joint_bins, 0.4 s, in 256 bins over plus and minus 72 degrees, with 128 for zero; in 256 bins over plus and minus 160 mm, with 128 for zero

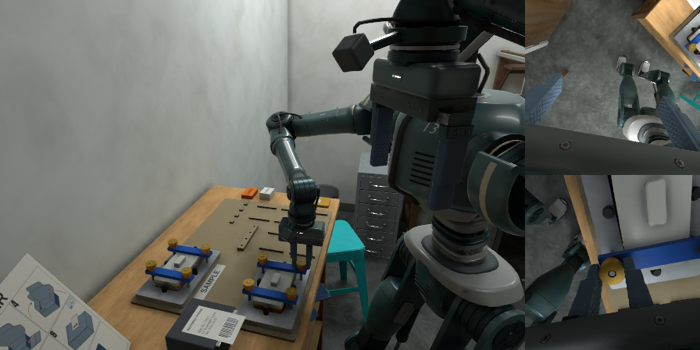R joints 80 36 -106 122 -109 76 -153, 327 -104 78, 0 0 -100, 89 -45 -1, 26. L joints 151 60 -110 104 -52 115 -133, 331 301 495, 0 0 -100, 0 -100 0, 110. Torso joints 465. Base. Camera 549 628 649, -16 -91 -39, -98 18 -3

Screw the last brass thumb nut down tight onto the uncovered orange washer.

120 130 137 129 124 135 206 52 128 128 128 128 128 128 128 255 128 128 128 128
